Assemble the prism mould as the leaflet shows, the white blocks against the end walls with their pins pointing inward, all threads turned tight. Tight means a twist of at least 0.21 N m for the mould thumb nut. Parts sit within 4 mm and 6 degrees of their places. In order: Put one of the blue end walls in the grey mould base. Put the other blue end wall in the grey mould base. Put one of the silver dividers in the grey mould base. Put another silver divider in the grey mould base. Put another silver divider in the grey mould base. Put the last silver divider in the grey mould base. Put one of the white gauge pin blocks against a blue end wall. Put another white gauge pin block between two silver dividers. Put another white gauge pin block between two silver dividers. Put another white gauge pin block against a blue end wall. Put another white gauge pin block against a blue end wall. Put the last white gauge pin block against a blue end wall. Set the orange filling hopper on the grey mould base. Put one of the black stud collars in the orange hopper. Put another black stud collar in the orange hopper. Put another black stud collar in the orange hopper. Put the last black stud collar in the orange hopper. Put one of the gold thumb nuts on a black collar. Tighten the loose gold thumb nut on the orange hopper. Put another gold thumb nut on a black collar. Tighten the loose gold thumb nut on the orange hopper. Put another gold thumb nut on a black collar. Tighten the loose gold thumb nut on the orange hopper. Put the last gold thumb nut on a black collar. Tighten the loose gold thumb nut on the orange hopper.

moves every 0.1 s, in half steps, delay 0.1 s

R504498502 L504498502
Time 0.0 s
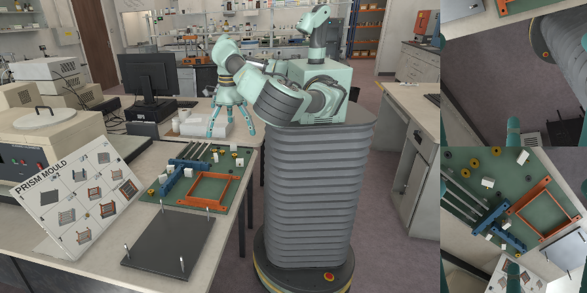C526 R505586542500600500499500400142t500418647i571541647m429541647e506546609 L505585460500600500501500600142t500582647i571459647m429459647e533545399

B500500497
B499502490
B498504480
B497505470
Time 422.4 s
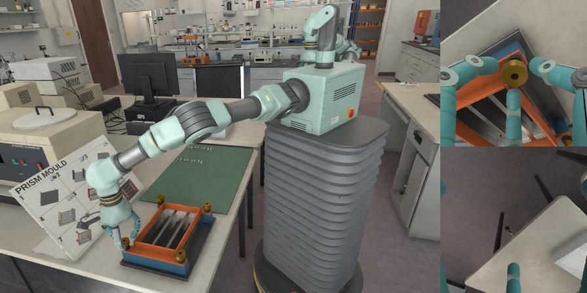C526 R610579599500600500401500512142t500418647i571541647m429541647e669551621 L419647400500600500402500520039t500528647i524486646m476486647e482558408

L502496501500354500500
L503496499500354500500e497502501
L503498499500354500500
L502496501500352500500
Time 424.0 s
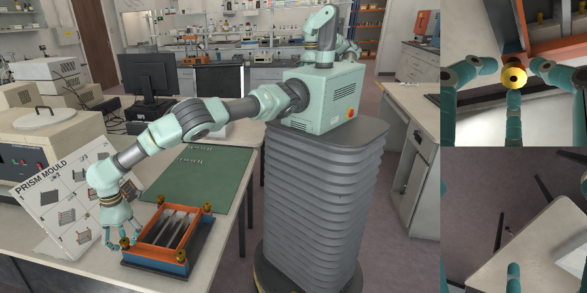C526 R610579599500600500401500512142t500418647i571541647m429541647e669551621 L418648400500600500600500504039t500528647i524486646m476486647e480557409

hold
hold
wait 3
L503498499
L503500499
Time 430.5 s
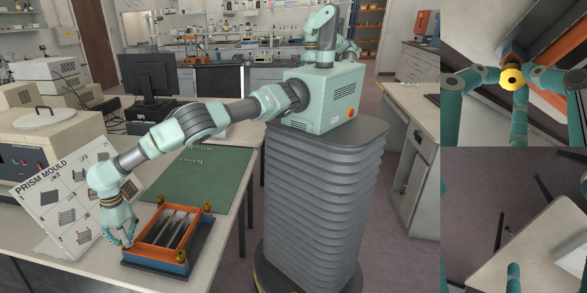C526 R610579599500600500401500512142t500418647i571541647m429541647e669550621 L419649400500600500555499583020t500517645i513485644m482500644e481559408

L500496496499554502500t498473482m543494473
L499496497500550500500t498473482i478540470
Lt498473483i479541470m543493474
Lt498473483
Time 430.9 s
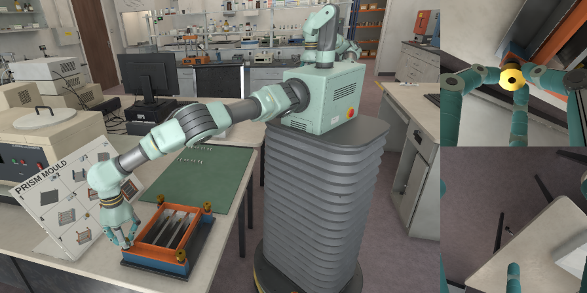C526 R610579599500600500401500512142t500418647i571541647m429541647e669550621 L419649400500600500572500570020t500517645i512484644m483501644e482560408

L499496497t498473483
Lt498473482
Lt498479488i477533475m537499478
Lt499492497i491510495m513501495
L499494497t500501500i501500500m499500500
Lt500502500i502499500m498498500
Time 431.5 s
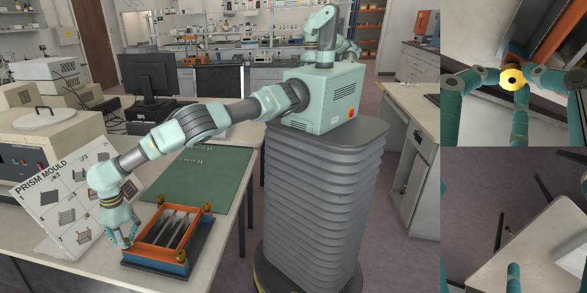C526 R610579599500600500401500512142t500418647i571541647m429541647e669550621 L419649400500600501574499567021t500518645i511484644m482502644e482560408

L502490496t500503499i504499500m498497500
L501474498499502502500t500503499i505499500m498496500
L504456500499500502500t500513500i514497501m489486501
L514432512500490500500t500524501i522495502m482479502
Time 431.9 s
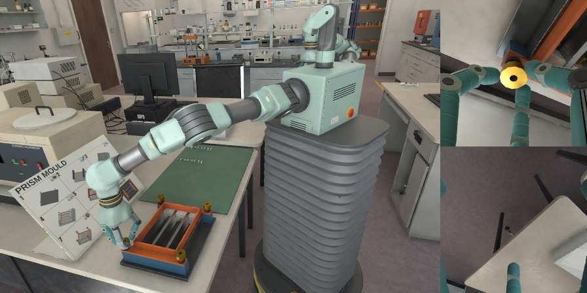C526 R610579599500600500401500512142t500418647i571541647m429541647e669550621 L418648400500600500575500566029t500523645i514482644m479500644e482559407

L529418526500478500500t500521501i520495502m483481502
L545412543500464500500t500512501i514497501m490488501
L558416557500452500500e554432469
L565420565500446500500e552438473
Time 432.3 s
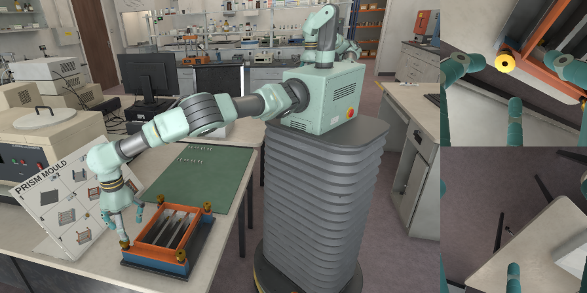C526 R610579599500600500401500512142t500418647i571541647m429541647e669550621 L422636403500600500568500574070t500545646i535478646m462480646e488550403

L565426565501446498500i502500500m499499500
L560432558501450498500
L551442549503456499500m500499500
L540456536502466501500
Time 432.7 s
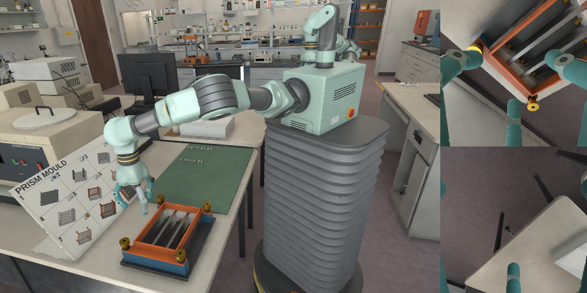C526 R610579599500600500401500512142t500418647i571541647m429541647e669550621 L433623415500600499541501591073t500545647i538478646m461478646e497539399

L527470525500478500500
L518482514501488498500
hold
hold
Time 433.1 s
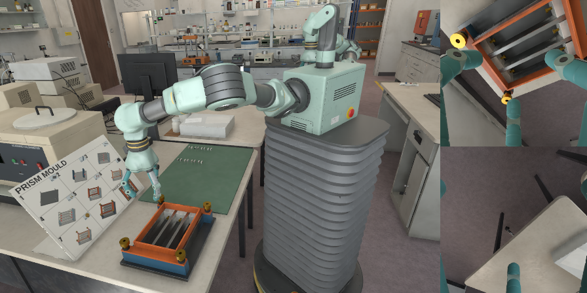C526 R610579599500600500401500512142t500418647i571541647m429541647e669550621 L438617420500600499526501597074t500545647i539478646m461478646e501534398

hold
hold
hold
hold
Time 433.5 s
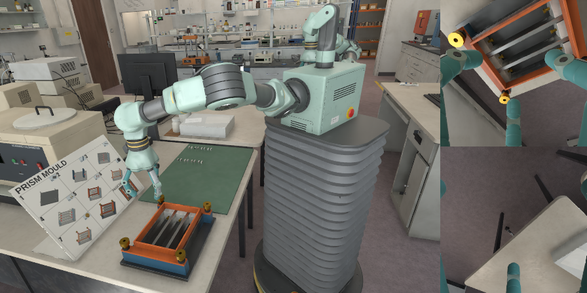C526 R610579599500600500401500512142t500418647i571541647m429541647e669550621 L438616420500600500525500597074t500545647i539478646m461478646e501534398

hold
hold
hold
hold
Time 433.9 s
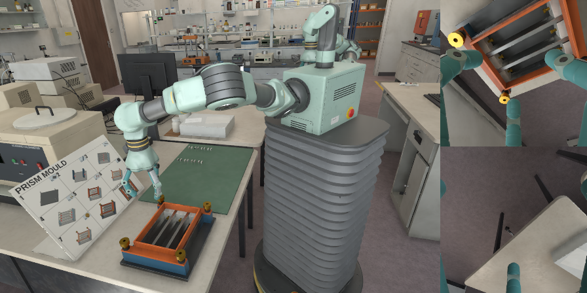C526 R610579599500600500401500512142t500418647i571541647m429541647e669550621 L438616420500600500525500597074t500545647i539478646m461478646e501534398

hold
hold
hold
hold
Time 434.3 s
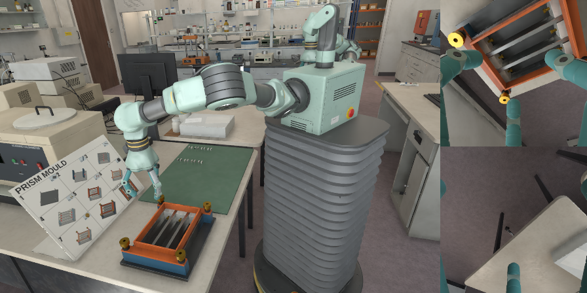C526 R610579599500600500401500512142t500418647i571541647m429541647e669550621 L438617420500600500525500597074t500545647i539478646m461478646e501534398

done
